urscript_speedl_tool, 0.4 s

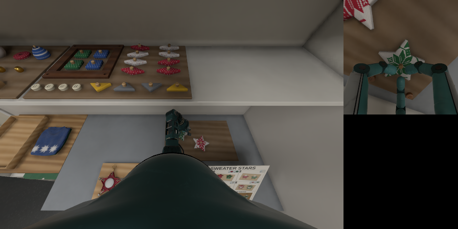R 74 829 402, 0 100 0, -100 0 1, 21, tips 0 -19 136, 17 10 136, -17 10 136. Base. Camera 877, 0 83 56, 100 0 0

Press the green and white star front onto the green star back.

speedl(in_tool([0.000, 0.000, 0.041, 0.00, 0.00, 0.00]), a=5)
rq_move(217)
set_thumb([0.000, 0.000, 0.000])
set_index([0.000, 0.000, 0.000])
set_middle([0.000, 0.000, 0.000])
set_base([0.000, 0.000, 0.000])
